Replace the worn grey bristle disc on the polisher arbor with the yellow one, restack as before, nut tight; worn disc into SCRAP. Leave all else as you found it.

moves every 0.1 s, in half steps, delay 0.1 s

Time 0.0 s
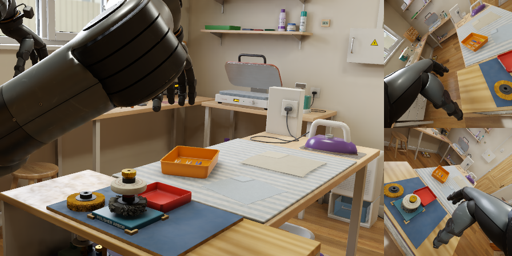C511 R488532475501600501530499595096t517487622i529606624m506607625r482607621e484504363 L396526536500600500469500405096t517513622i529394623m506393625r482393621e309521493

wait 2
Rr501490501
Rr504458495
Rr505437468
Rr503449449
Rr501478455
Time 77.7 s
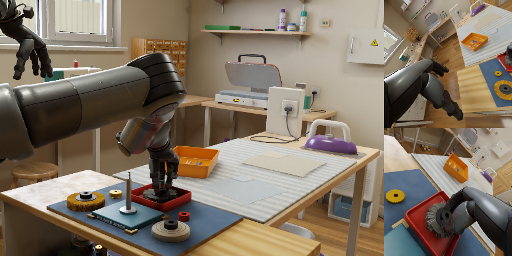C511 R482600536500600500532500595026t516525623i525568625m506568624r486543556e484520428 L396526536500600500469500405096t517513622i529394623m506393625r482393621e309521493

R498490499t500494500i501507500m500506500r500499505
R497474498
R489454498i500502500r500499505
R469448493500504500500r500499505
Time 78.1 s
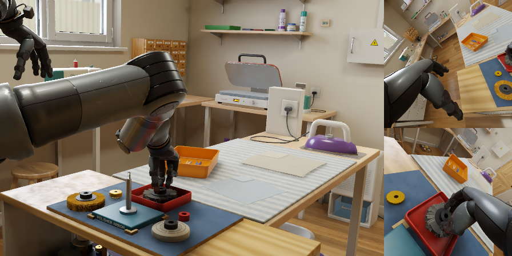C511 R482597536500600500532500595037t516520624i526575625m506574624r487542560e485518427 L396526537500600500469500405096t517513622i529394623m506393625r482393621e309521493

R438464486500510500500r500499505
R415482481500514500500r500499504e491478504
R405494479500516500500
R403500478498516499500
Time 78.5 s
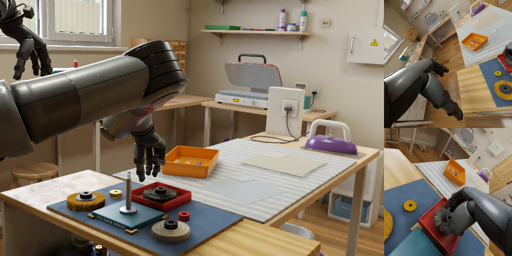C511 R469589533500600500538500592039t516519624i526575625m506575624r487541566e484514426 L396526536500600500469500405096t517513622i529394623m506393625r482393621e309521493

R404502477498516499500
R408500479500516500500e475490529
R414504480500516500500e471490532
R424512482499514502500e473498533
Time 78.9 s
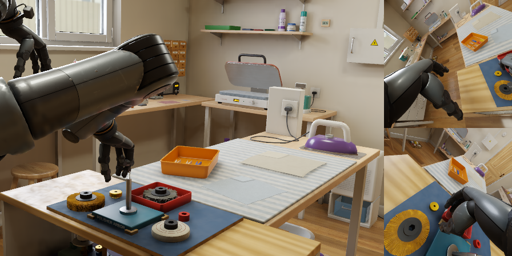C511 R448589528501600500550499587039t516519624i526575625m506575624r487540566e480511431 L396526536500600500469500405096t517513622i529394623m506393625r482393621e309521493

R438522486e478506529
R457528490
R474524493
R486516496
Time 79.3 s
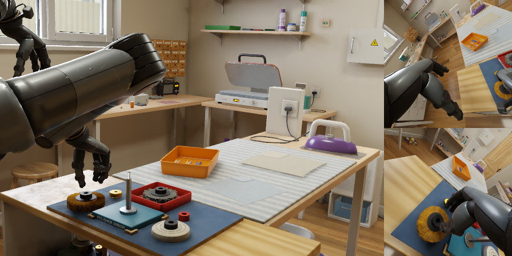C511 R435593525500600500555500584039t516519624i526575625m506575624r487540566e475512437 L396526537500600500469500405096t517513622i529394623m506393625r482393621e309521493

hold
R498502499
hold
hold
hold
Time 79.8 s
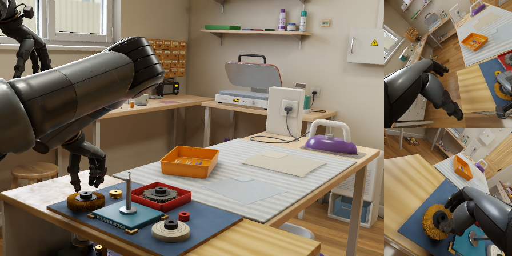C511 R433596524500600500555500584039t516519624i526575625m506575624r487540566e474513438 L396526536500600500469500405096t517513622i529394623m506393625r482393621e310521493

R500510500
R498520499
R498524499499498497500
R497522501t501503500i500497500m500497500
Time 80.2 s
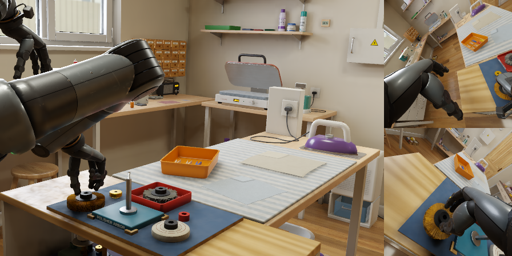C511 R432598524500600500555500584039t516519624i526575625m506575624r487540566e474514439 L396526536500600500469500405096t517513622i529394623m506393625r482393621e310521493

R500516500t501505500i500495500m500492500
R500508500i500495500m500495500
Rt500504500i500495500m500495500
Rt500499500i500495500m500496500
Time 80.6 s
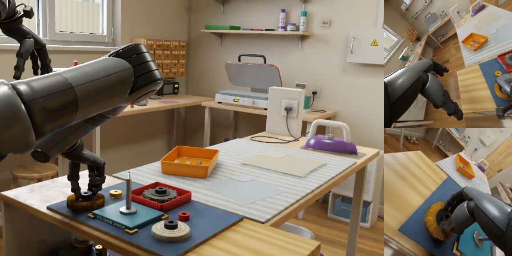C511 R432601524501600500554499584030t517523624i526571625m506569625r487540566e474516440 L396526536500600500469500405096t517513622i529394623m506393625r482393621e310521493

Rt500499500i500497500m500499500
Rt501508498i500498499m500497498r500500499
Rt501517496i500495498m500494497r500500497
Rt502522495i499492498m500492497
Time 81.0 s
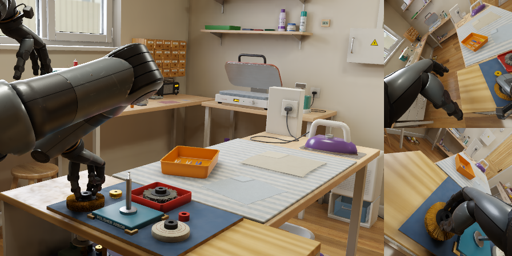C511 R432601524501600500554500584026t517524623i525567624m506566624r487541566e474516440 L396526536500600500469500405096t517513622i529394623m506393625r482393621e309521493

R500504500t501518495m500491497r500500497
Rt501518495i499491498m500489496r500500497
R500502500r500500497
R501494498r500500497
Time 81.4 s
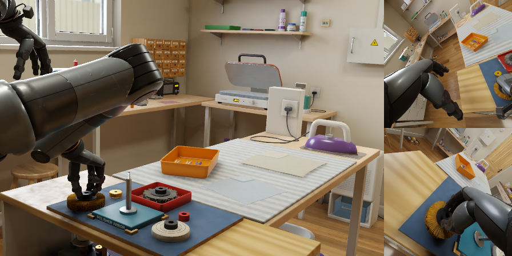C511 R432601524501600500554500584022t517527623i525565624m506566624r487541562e474516440 L396526536500600500469500405096t517513622i529394623m506393625r482393621e309521493

R500482500t502518495r500500497
R499458502t501512498i500494499m500492498e498474492
R498438499r500501498e500464484
R499420497t501514496e504464479
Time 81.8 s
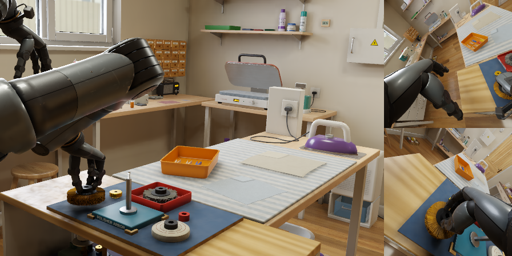C511 R432595525501600500554500584023t517526623i525565624m506566624r487541559e474514439 L396526537500600500469500405096t517513622i529394623m506393625r482393621e309521493

R501410498t502516496i500493498m500491497r500501499e503462476
R507406497t502519495i499492498m500490496r500501499e504458470
R518408490499498502500t502519494i499491497m500489495r500501499e510462461
R540424477499492502500
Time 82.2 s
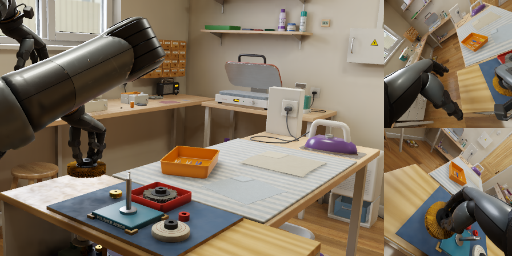C511 R433576524501600500554500584022t517526623i525565624m506566624r487542557e475505433 L396526537500600500469500405096t517513622i529394623m506393625r482393621e309521493

R560442466500486500500m500489496
R575468457500482500500
R582488454500480500500
R579500455500482500500e538512418
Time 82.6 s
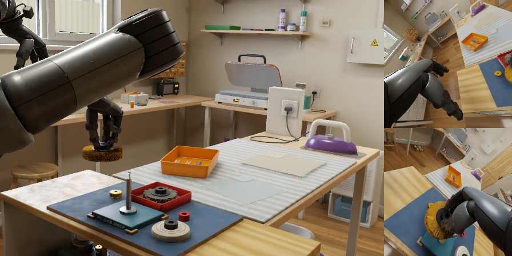C511 R447565516500600500544500590022t517526623i525565624m506566624r486543557e483502418 L396526536500600500469500405096t517513622i529394623m506393625r482393621e309521493

R570502458499484502500e526510427
R554504469499488502500
R539510479498492499500
R521516489
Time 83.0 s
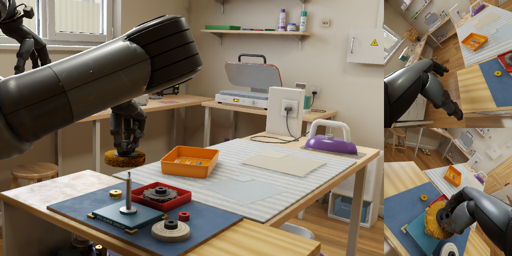C511 R462566508500600500534500594022t517526623i525565624m506566624r486543557e490505402 L396526536500600500469500405096t517513622i529394623m506393625r482393621e310521493

R507518497
R500512500500500500500
hold
hold
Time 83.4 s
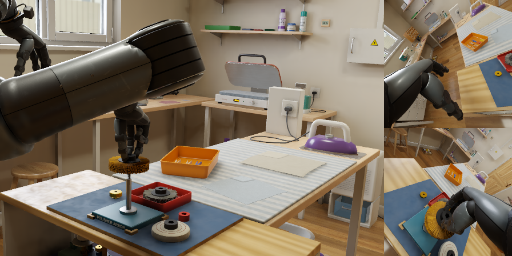C511 R463569507501600500533500594022t517526623i525565624m506566624r486543557e491507400 L396526537500600500469500405096t517513622i529394623m506393625r482393621e310521493

hold
R501500498
R500502496
R500506496502502501500
R499508497
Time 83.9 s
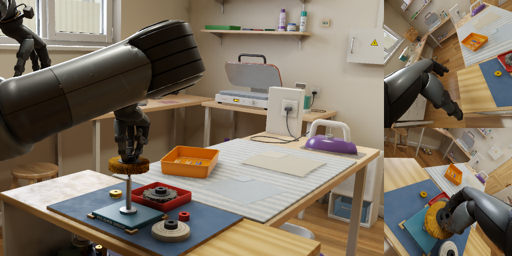C511 R463569507501600500533500594022t517526623i525565624m506566624r486543557e491507400 L396526537500600500469500405096t517513622i529394623m506393625r482393621e309521493

R500508500
R500508500
R500510500
R498510499
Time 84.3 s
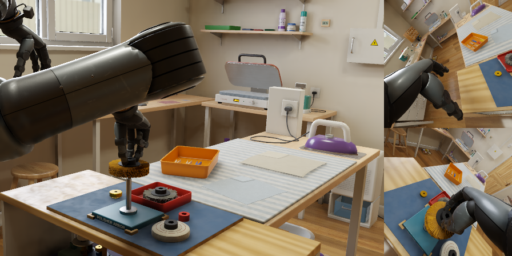C511 R464571507500600500534500594022t517526623i525565624m506566624r486543557e491508400 L396526536500600500469500405096t517513622i529394623m506393625r482393621e309521493

R498510499
R500510500
R500508500
R500508500
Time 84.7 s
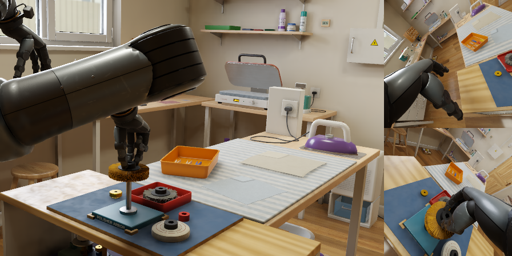C511 R464574507500600500534500594022t517526623i525565624m506566624r486543557e491509400 L396526536500600500469500405096t517513622i529394623m506393625r482393621e310521493

R498510499
R500510500
R500508500
R500508500
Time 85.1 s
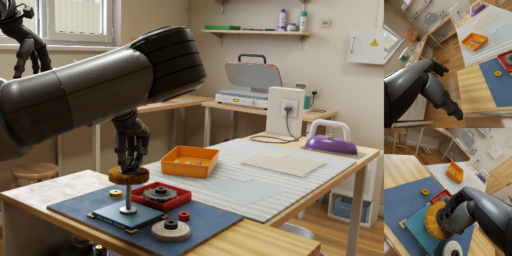C511 R464576507500600500534500594022t517526623i525565624m506566624r486543557e492509401 L396526536500600500469500405096t517513622i529394623m506393625r482393621e310521493

R500506500
hold
R498500499
hold
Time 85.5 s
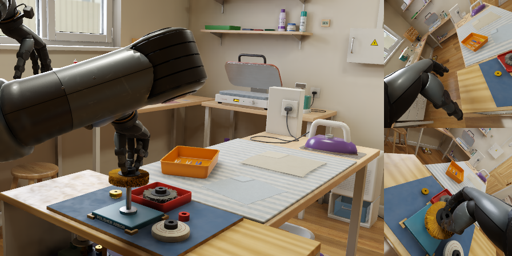C511 R464577507500600500534500594022t517526623i525565624m506566624r486543557e492510401 L396526536500600500469500405096t517513622i529394623m506393625r482393621e310521493

hold
R500506500
R500516500
R500530500
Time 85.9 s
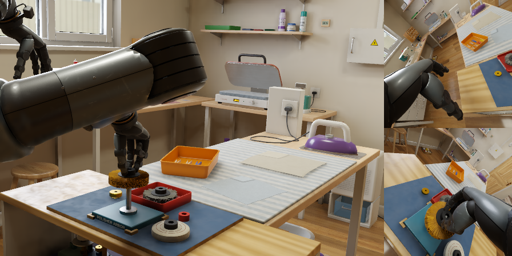C511 R463578507500600500534500594022t517526623i525565624m506566624r486543557e492510401 L396526536500600500469500405096t517513622i529394623m506393625r482393621e310521493

R501542498
R501548498e500510516
R500550500
R500542500500500500500
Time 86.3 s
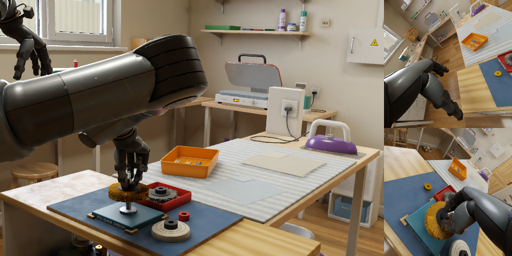C511 R463588507500600500534500594022t517526623i525565624m506565624r486543557e492512403 L396526536500600500469500405096t517513622i529394623m506393625r482393621e309521493

R501534498
R500522500
R500516500
R500508500
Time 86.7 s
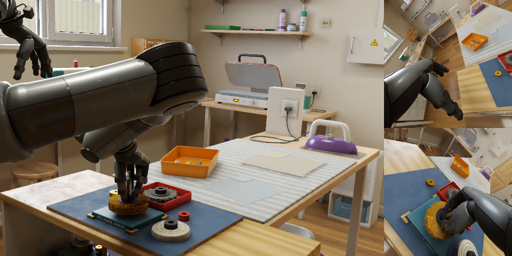C511 R464595507500600500534500594022t517526623i525565624m506565624r486543557e492514406 L396526536500600500469500405096t517513622i529394623m506393625r482393621e309521493

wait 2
Rt501515497i500494499m500492497
Rt500505499i500498499m500497499
Rt500499500i500501500m500501500
Rt500499500m500501500
